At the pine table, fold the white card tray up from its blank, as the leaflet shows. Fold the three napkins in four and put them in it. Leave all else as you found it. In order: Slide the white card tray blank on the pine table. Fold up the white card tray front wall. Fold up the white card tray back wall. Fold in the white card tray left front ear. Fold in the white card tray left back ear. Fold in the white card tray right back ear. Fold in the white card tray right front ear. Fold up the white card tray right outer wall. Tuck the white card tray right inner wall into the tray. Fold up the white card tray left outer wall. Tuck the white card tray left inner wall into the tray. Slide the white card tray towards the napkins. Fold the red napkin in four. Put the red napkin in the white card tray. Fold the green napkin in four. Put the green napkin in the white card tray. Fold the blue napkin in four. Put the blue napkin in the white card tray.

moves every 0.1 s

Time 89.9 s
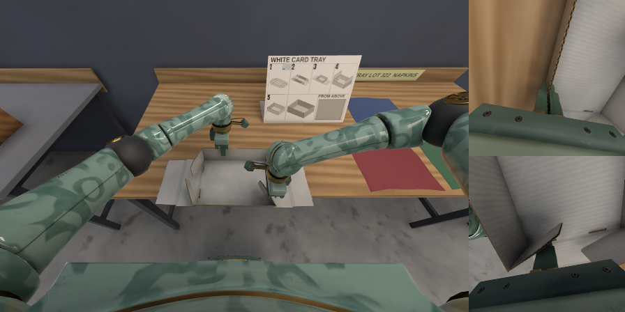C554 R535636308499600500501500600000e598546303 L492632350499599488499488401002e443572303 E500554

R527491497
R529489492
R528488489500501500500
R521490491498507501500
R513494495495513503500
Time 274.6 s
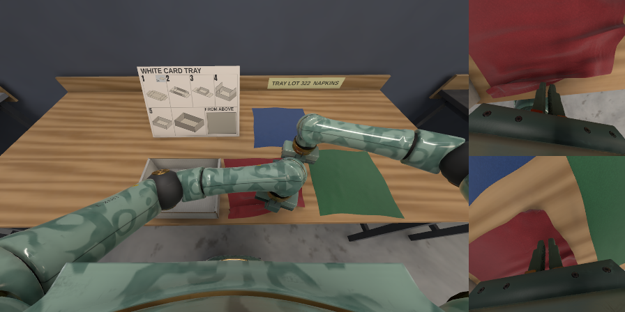C554 R558635333500600500598500478008e612559290 L534635295500600500595500469007e462587290 E500554

R496501515500488500500 L512500501501486499500
R497500514501489500500 L511500501501486499500
R497503512501490500500 L511502501500486500500
R498507510500491500500 L510504501500487500500
R499513507500494500500 L508510500500491500500
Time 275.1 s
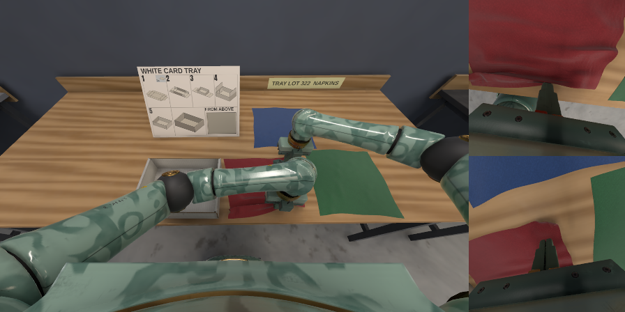C554 R556637340500600500600500497001e607561293 L540636296500600500600500493000e468586288 E500554

R499516504 L505516500500495500500
R499513501 L503513500
R499507500 L501507500
R500503499
L499501499
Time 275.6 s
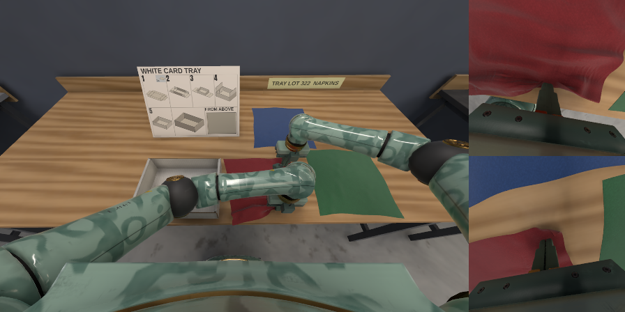C554 R556643342500600500600500500001e605565293 L542641296500600500600500500000e470588286 E500554

hold
hold
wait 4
R500501500 L499501500
R500502501
R500501504
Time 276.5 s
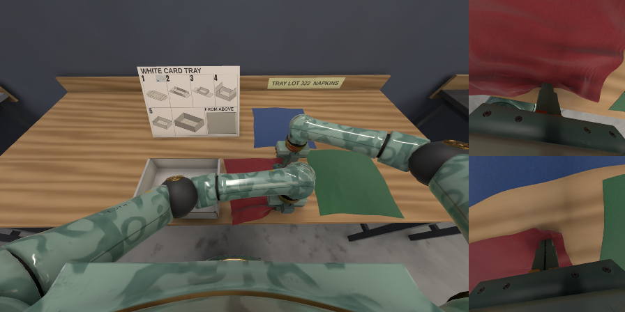C554 R556643342500600500600500500001e605565293 L542641296500600500600500500000e470588286 E500554

R500500508
R501500511
R501500511
R501500511
R501500510
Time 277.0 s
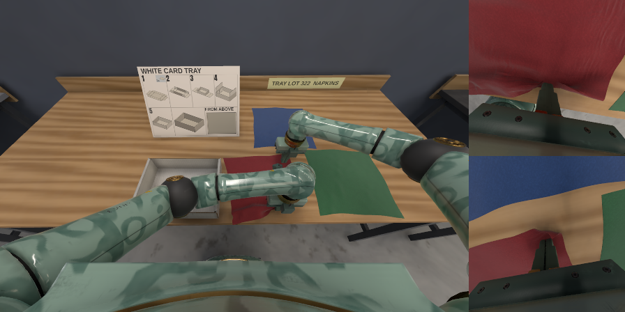C554 R556643347500600500600500500001e601565295 L542641296500600500600500500000e470588286 E500554

R502498508
R502497505
hold
hold
hold
R500502500
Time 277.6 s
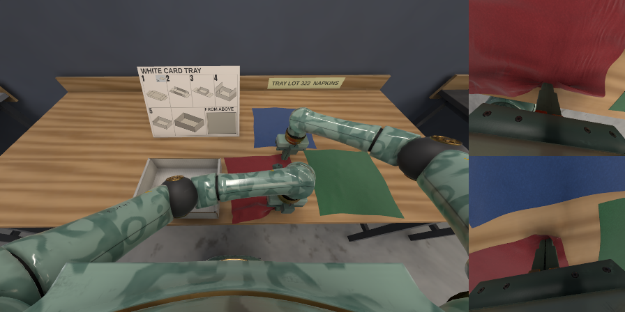C554 R557643350500600500600500500001e600565296 L542641296500600500600500500000e470588286 E500554

R500504500 L499500500
L499500498
L499500497
L500501496
L500501496
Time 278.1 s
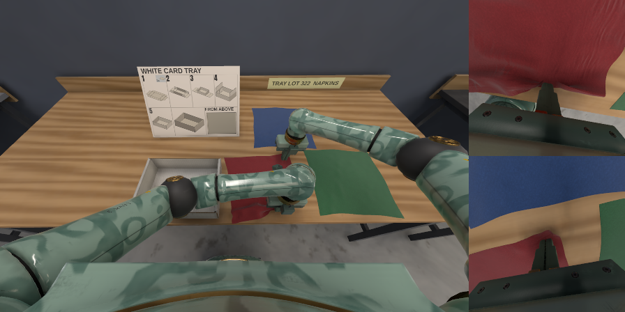C554 R557643350500600500600500500001e600565296 L541641295500600500600500500000e469588286 E500554

L500501497
L500502498
L500502498
hold
hold
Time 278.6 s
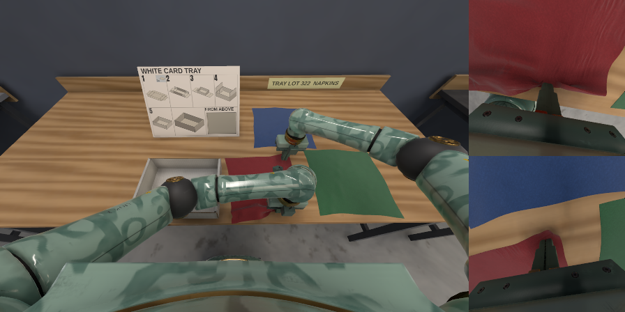C554 R557643350501600500600499500001e600565296 L542641294500600500600500500000e469588285 E500554

L500496498
L502490497
L507489495
L512492493
L514499493
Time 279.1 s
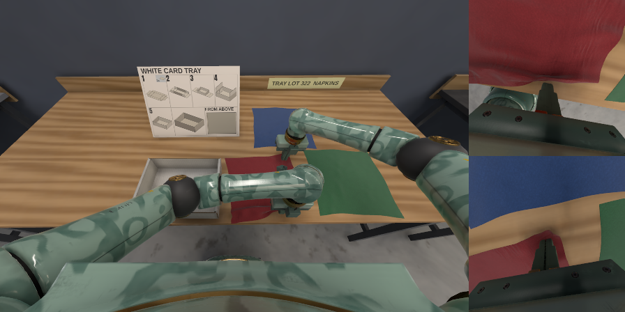C554 R557643350501600500600499500001e600565296 L545638292500600500600500500000e472587285 E500554

L514504496
L509507498
L504508499
Le500499501
hold
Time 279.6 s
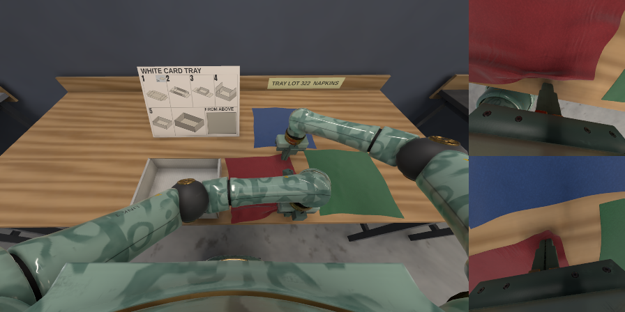C554 R557643350500600500600500500001e600565296 L549641291500600500600500500000e477586283 E500554

hold
L500500500
hold
L500501502
L499501505
L499501508
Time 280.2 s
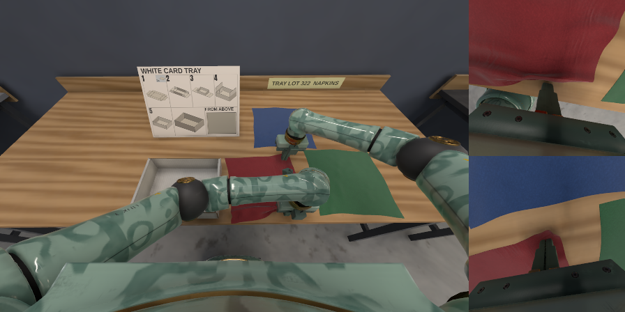C554 R557643350500600500600500500001e600565296 L549641292500600500600500500000e476586284 E500554

L500500509
L500500508
L500500507
L500502504
L500503501
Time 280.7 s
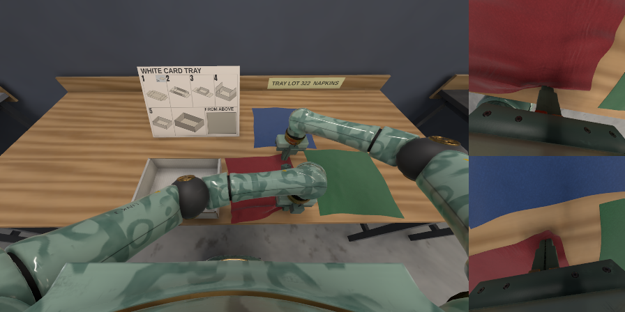C554 R557643350500600500600500500001e600565296 L549641296500600500600500500000e477585284 E500554

hold
hold
R500501499 L500501496
L500501492
L499501490
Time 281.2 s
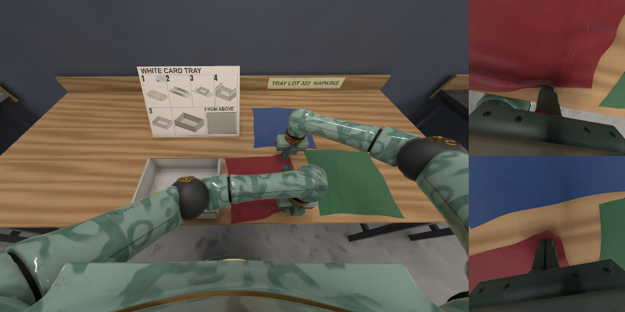C554 R557643350500600500600500500001e600565296 L549642294500600500600500500000e477585284 E500554

L499501489
R500501500 L500501489
R500501501 L500501489
R500501502 L499501489e498501501
R500501503 L499501489e498499503
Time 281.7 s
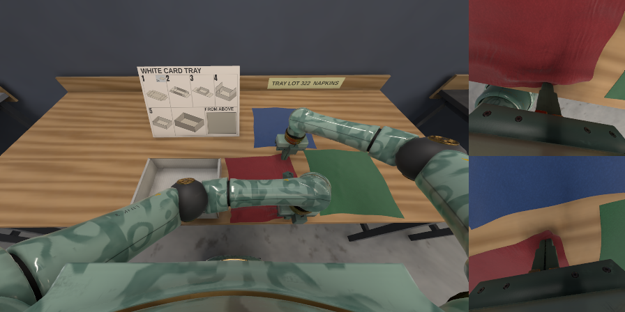C554 R557643350500600500600500501001e600565296 L549642289500600500600500500000e476586283 E500554

R500501504 L499501491e499499501
R500501504 L500501492
R500501503 L500501494
R500501503
hold
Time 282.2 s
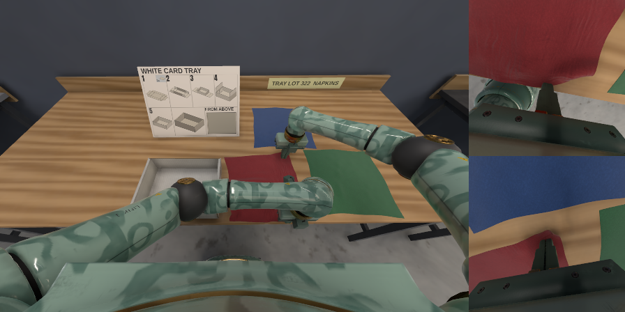C554 R557643352500600500600500500001e598565297 L549642286500600500600500500000e476586284 E500554

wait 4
R500499500
R501497502
R504498506
R506499509
R508499510
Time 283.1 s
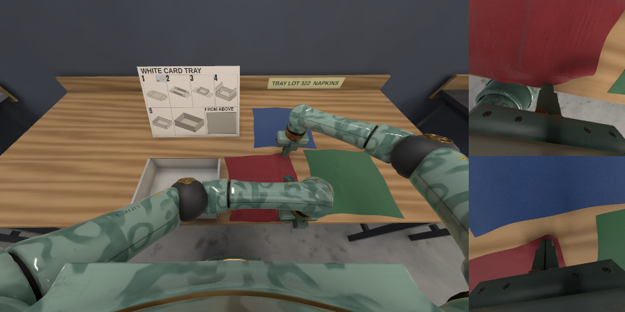C554 R558643355500600500600500500001e597565298 L549642286500600500600500500000e476586283 E500554

R508499511
R507500510
R505501507
R504501504
R502502502
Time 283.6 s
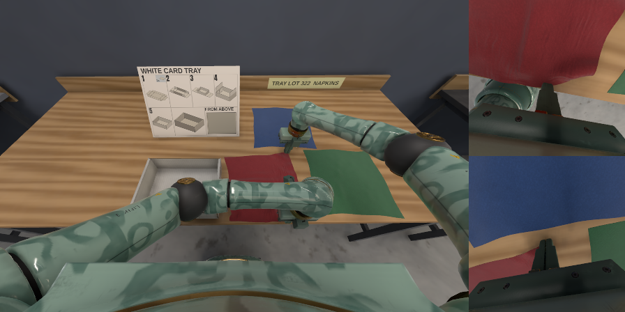C554 R562643359500600500600500500001e595565299 L549642286500600500600500500000e476586283 E500554

hold
R499499499
R497492497
R494482494
R486476487
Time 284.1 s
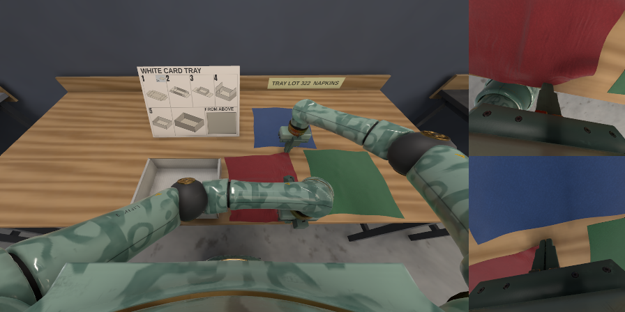C554 R561641359500600500600500500001e597564298 L549642285500600500600500500000e476586283 E500554

R480477482
R486486487
hold
hold
hold
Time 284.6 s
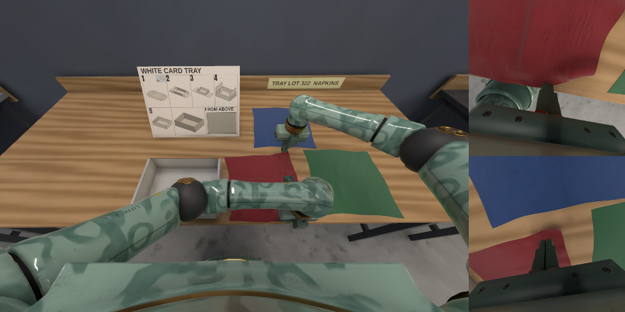C554 R555633353500600500600500500001e599561298 L549642285500600500600500500000e476586283 E500554

R500503498 L499494503
R501507497 L498487509
R501510497 L496485521
R501511497 L494488533
R501510498 L492494538
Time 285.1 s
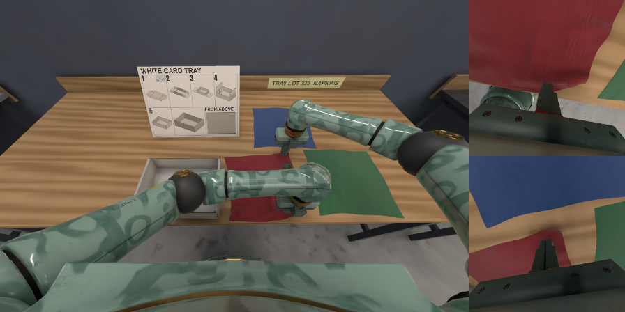C554 R555637352500600500600500500001e599563297 L547636295500600500600500500000e475583287 E500554

R501509498 L491501538
R500509498 L493508529
R500508499 L496512518
R500507500 L499512508
R500507499 L500510501
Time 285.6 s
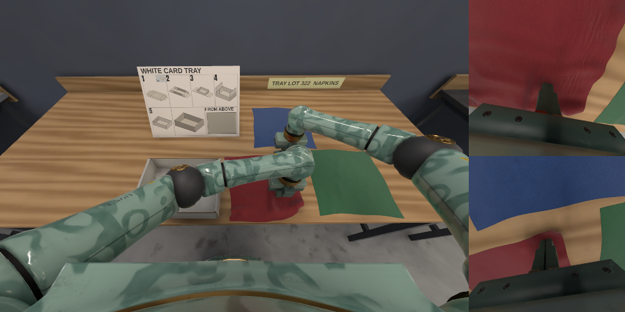C554 R556642352500600500600500500001e598565297 L544640308500600499600500500000e474581289 E500554

R500504495 L500506495
R500501490 L500501490
R500501485e511497495 L500501485
R500501482e512496494 L500501482
R500501480 L500501480
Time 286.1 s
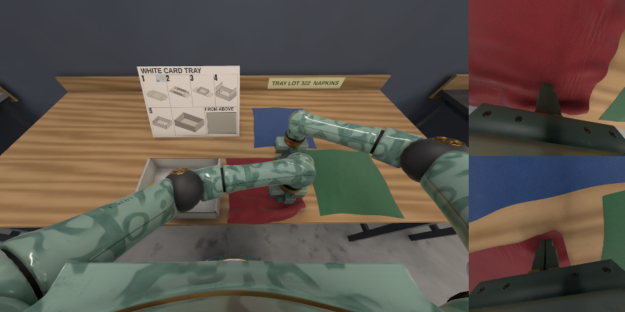C554 R556643346500600500600500501001e602565295 L544642303500600500600500500000e473584288 E500554

R500501479 L500501479
R500501478 L500501478
R500501479 L500501478
R500501480 L500501480
R500501480 L499501481
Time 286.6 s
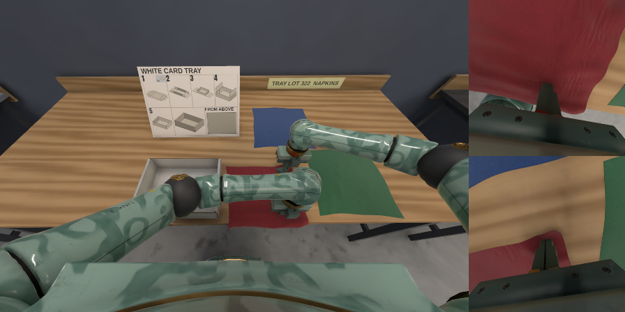C554 R555643335500600500600500500001e608565291 L545642292500600500600500500000e472587286 E500554

R500501482 L499501482
R500501485 L500501485
R501501490 L500501491
hold
hold
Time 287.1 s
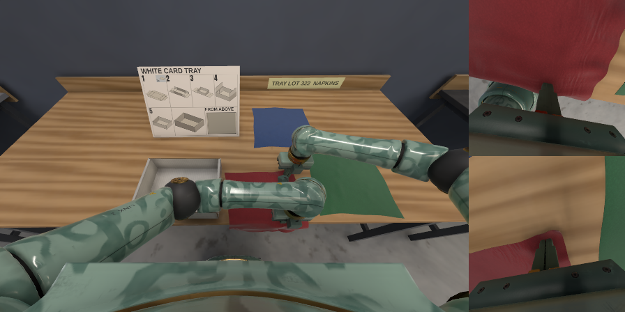C554 R556643329500600500600500500001e611564288 L544642286500600500600500500000e472588285 E500554

hold
hold
hold
hold
hold
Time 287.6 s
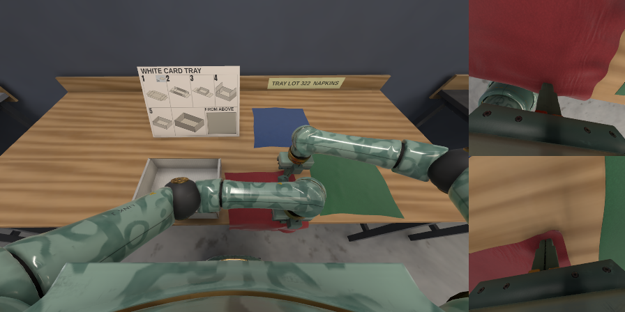C554 R556643329500600500600500500001e611564288 L544642286500600500600500500000e472588285 E500554

hold
hold
hold
hold
hold
R500501503 L499501503
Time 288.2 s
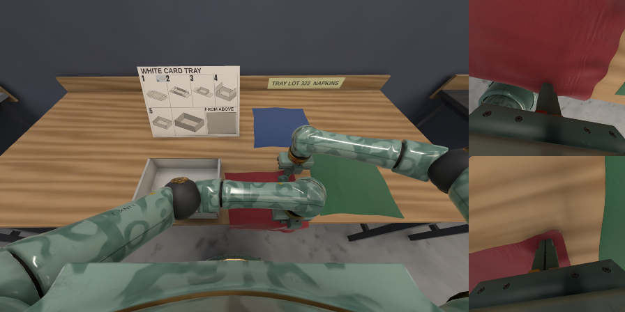C554 R556643329500600500600500500001e611564288 L544642286500600500600500500000e472588285 E500554

R500501507 L499501507
R500501511 L499501512
R500501514 L500501514
R500501515 L500501515
R500501516 L500501516
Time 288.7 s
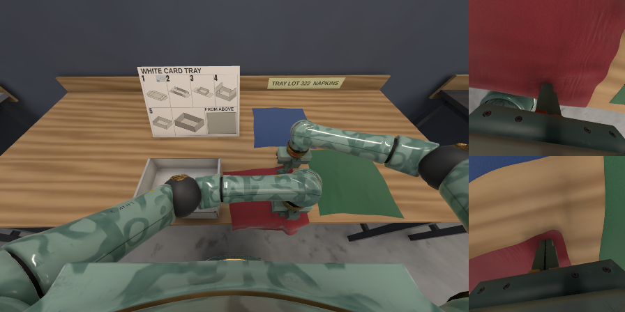C554 R556643335500600500600500500001e608565291 L544642291500600500600500500000e472587286 E500554

R500501517 L499501518
R500501518 L499501518
R500501518 L499501518
R501501517 L500501518
R500501517 L500501518
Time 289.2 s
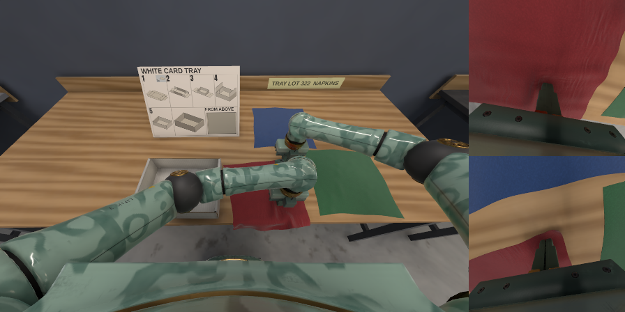C554 R556643345500600500600500500001e603565294 L544642302500600499600500500000e473584287 E500554

R500501518 L500501518
R500501517 L499501518
R500501516 L499501517
R501502515 L500501515
R500502512 L500501513
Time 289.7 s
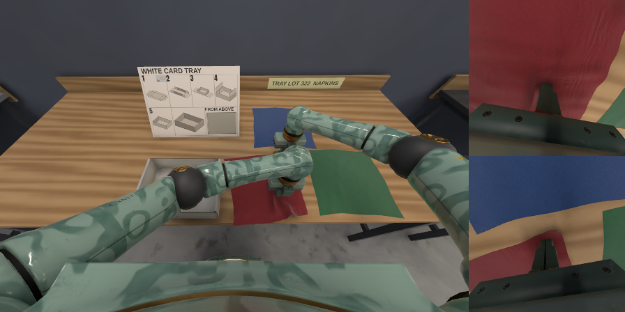C554 R556643354500600500600500500001e597566298 L544642310500600499600500500000e475581289 E500554

R500501507 L499501508
hold
hold
hold
R498491500 L499493499
R495482499500500500517 L499485497501499500516
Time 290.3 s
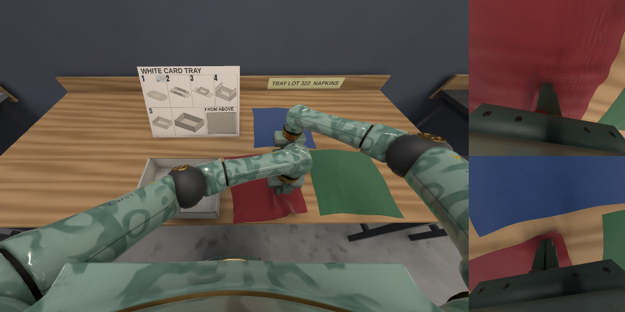C554 R555642355500600500600500500001e596565298 L544641311500600500600500500000e475581289 E500554

R489481498500499500500 L498483494
R482487496500497500518 L496486490500498500526
R476493497500496501500 L494491484499497500500
R472497497500496500509 L492495479500496500510
R470498497500495500500 L492498477500495501500
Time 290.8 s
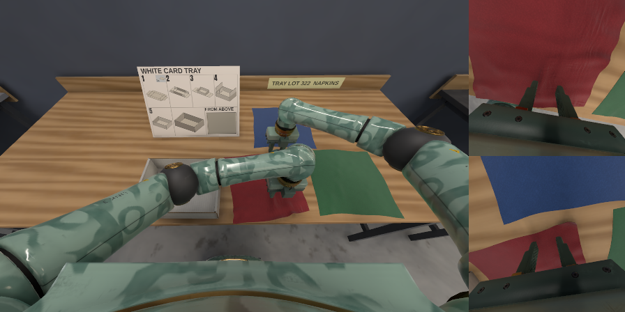C554 R544636353500600500600500506036e592563301 L541634304501600501600499505036e469582291 E500554

R470498497500495500508 L492499477499495501509
R472499497500496500500 L493500479499496500500
R473501497500496500500 L493502480500496500500
R477506497500497500500 L494506484
R483511498 L497509487
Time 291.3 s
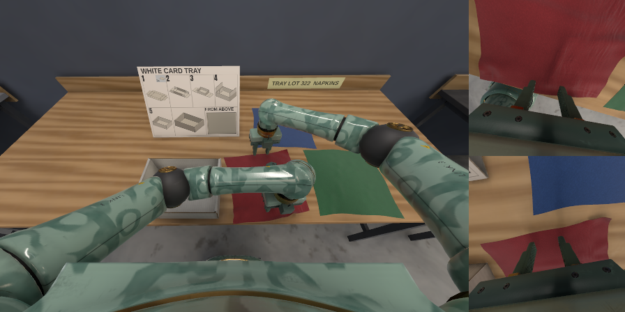C554 R530637352500600500599500513044e582564304 L538635293500600501599500512045e465585290 E500554

R490508499 L499507493
L499502498
hold
hold
R500504498500499499500 L497505499
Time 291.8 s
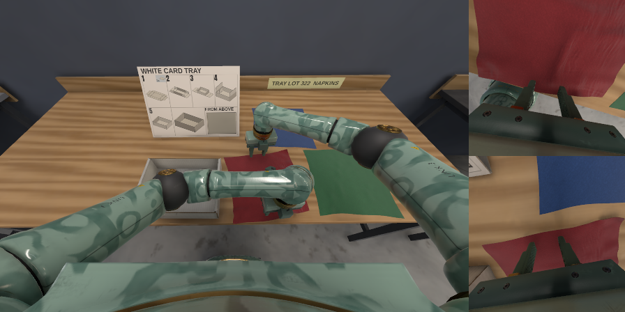C554 R527639352500600500599500514044e579565304 L537637291500600500599500512045e465586289 E500554

R501509497 L495510499500500501500
R500509498500500499500 L497510499
R500507499 L500507499
R500505500 L500505500
R500504500 L500503500
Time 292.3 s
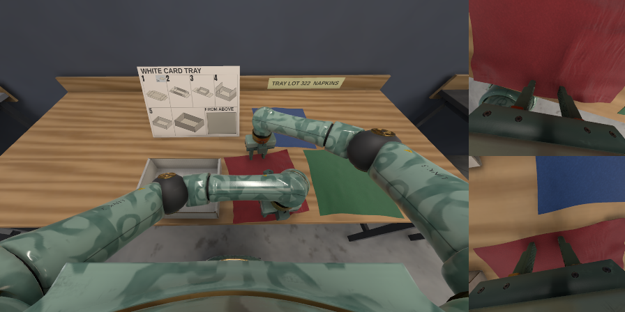C554 R527643351502600500599498514044e578568304 L536642291499600500599501512045e464588288 E500554

L499502500
R500502500500500500503
R500502500500500500503 L500502500
R500502499500500500497
hold
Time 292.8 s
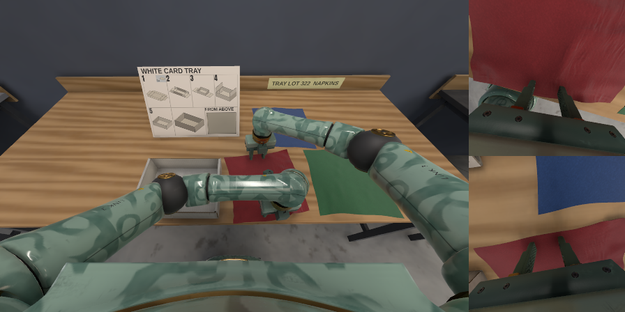C554 R527643351502600500599498514044e578568304 L536642291500600500599500512045e464588288 E500554

hold
R500502500500500499497 L499502500500500501497
hold
L500502500500500500497
hold
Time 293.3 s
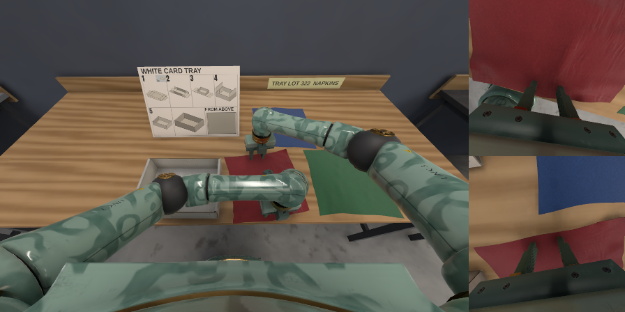C554 R527643351502600500599498515041e577568304 L536642292500600500599500512039e464589288 E500554

R501502499500501500500 L499502500
R501502499500501500497 L499502500500500501497
hold
R500502500500500500497
hold
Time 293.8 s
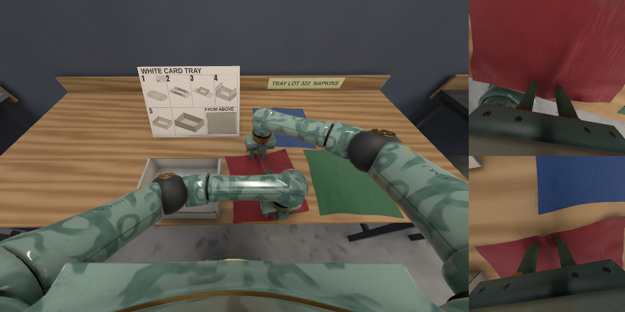C554 R527643351501600501599499514035e578568304 L536642291500600500599500512036e464589288 E500554

hold
R500502500500500499497 L499502500500500501497
L499502500500500501508
L499502500500500501497
hold
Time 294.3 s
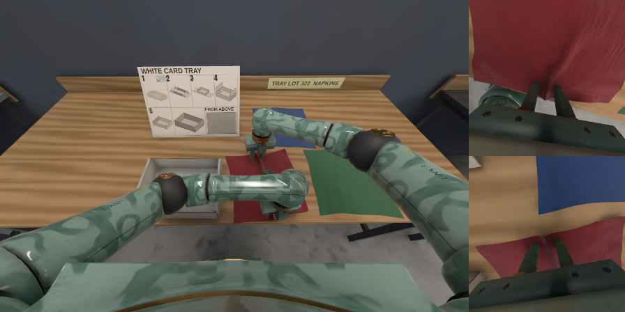C554 R527643351502600501599498514032e578568304 L536642291500600500599500512030e464589288 E500554

hold
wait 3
R500502500500500500497 L500502500500500500497
L500502500500500500496
R501502499499500500497 L499502500
L499502500500499500497
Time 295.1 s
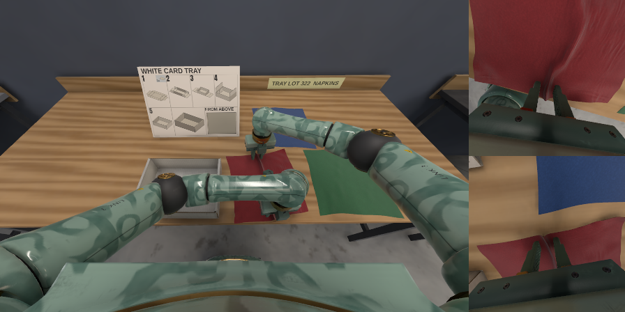C554 R527643351502600500599498514026e578568304 L536642291500600500599500512026e464589288 E500554

R501502500500500500497
L499502500500500501497
R500502499500500499497
hold
hold
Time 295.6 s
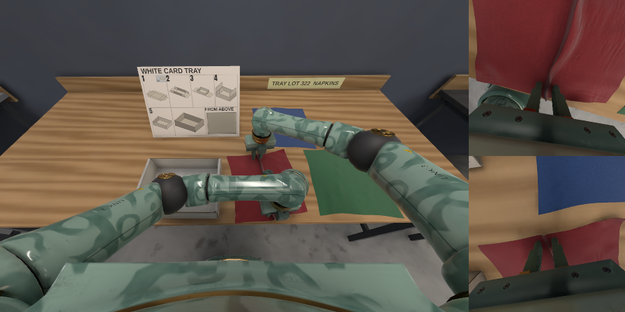C554 R527643351502600501599498514020e578568304 L536642291500600500599500512021e464589288 E500554

R500502499500500500497 L499502500500500500497
L499502500500500500496
hold
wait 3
R501502500499500500493 L500502500500500501494
hold
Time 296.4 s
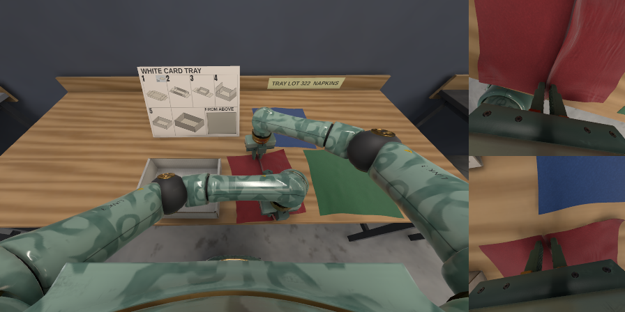C554 R527643351502600500599498514015e578568304 L536642291500600500599500512011e464589288 E500554

L499502500500500500497
hold
R500502499 L499502500500500500504
hold
hold
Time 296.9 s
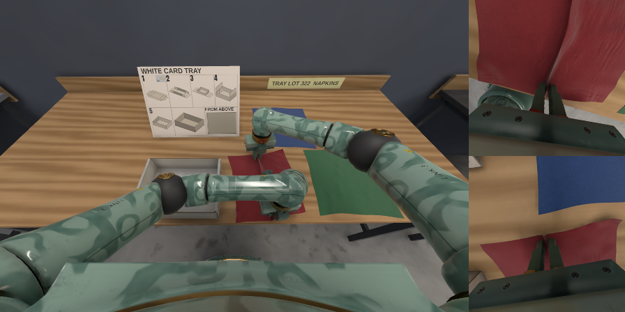C554 R527643351502600500599498514010e578568304 L536642291500600500599499512009e463589288 E500554

hold
R500502499500500500497 L500502500500500501497
hold
R501502499500500500497 L499502500500500500497
hold
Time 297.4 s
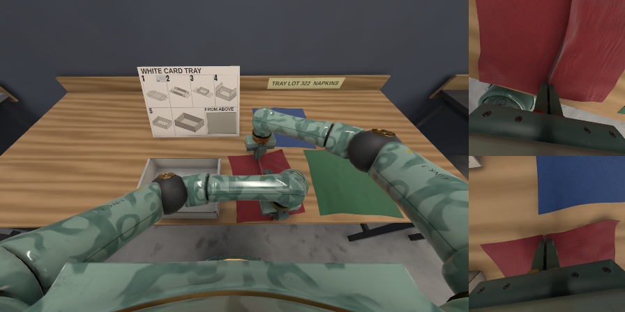C554 R527643351502600501599498515002e578568304 L536642291500600500599500512002e463589288 E500554

R500502499499501500497
hold
R500502500500500500500
R500502500500500500504 L500502500500500500504
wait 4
R502491500e505492503 L500492501
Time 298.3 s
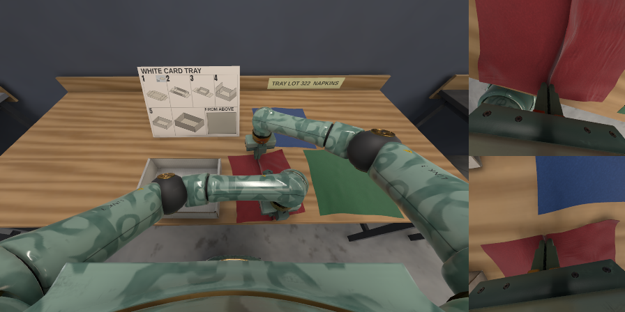C554 R527643351502600500599498514002e578568304 L536642291500600500599500512002e463589288 E500554

R505480501500502500500 L501481501500501500500
R506473501500502501500 L502475501
R506472500500502501500 L502474500500501501500
R508472501499503501500 L503473501500502501500
R509472502499503501500 L504472502500502500500
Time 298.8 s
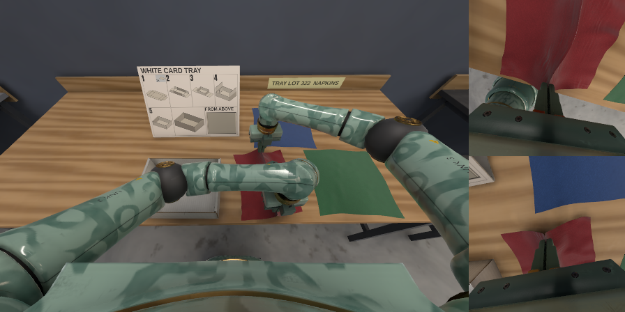C554 R531630352500600500600500510002e584560305 L537629292500600500600500510002e465582293 E500554

R511472503500502500500 L505472502500502500500
R513472502500503500500 L507472502500503500500e509483507
R514472502500503500500 L509472502499503500500e510483505
R515473503500503500500 L509473503500503500500e511482506
R514475503499503500500 L508474503500503500500e510482506
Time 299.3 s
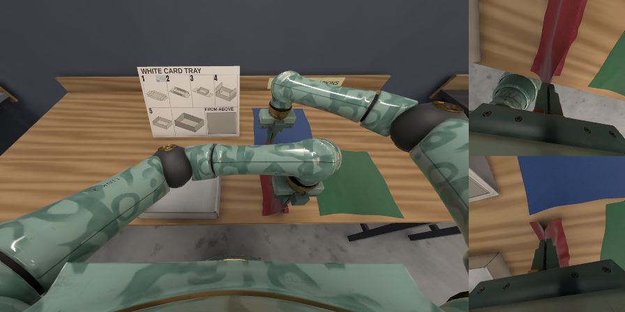C554 R538614354500600501600500504002e592551305 L541614293500600500600500505002e469572297 E500554

R513476502 L508475502500503500500
R512477502500502499500 L508476502
R512479502500503500500 L507479502500502500500
R507488501 L504487501
R502496500
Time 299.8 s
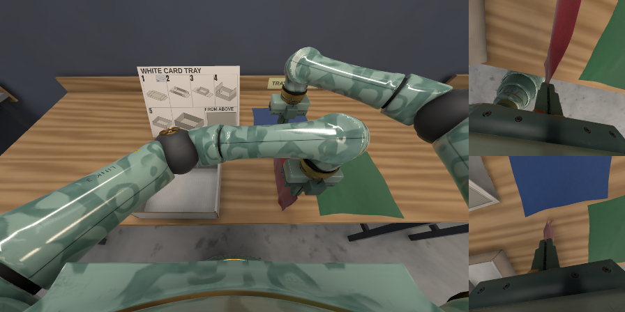C554 R544604355499600500600501500002e596545304 L545602294500600500600500501002e474563300 E500554

hold
hold
hold
hold
hold
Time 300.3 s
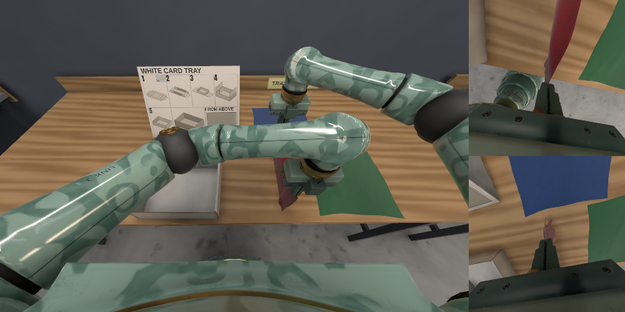C554 R544604355500600500600500500002e596545304 L545602294500600500600500501002e474563300 E500554

hold
hold
hold
hold
hold
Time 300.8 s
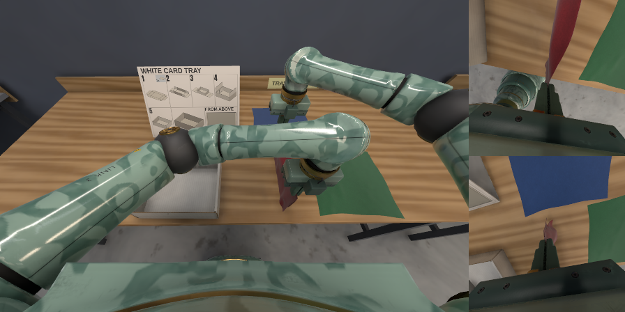C554 R544604355500600500600500500002e596545304 L545602294500600500600500501002e474563300 E500554

R500499500
hold
hold
hold
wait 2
R499508500 L499508500
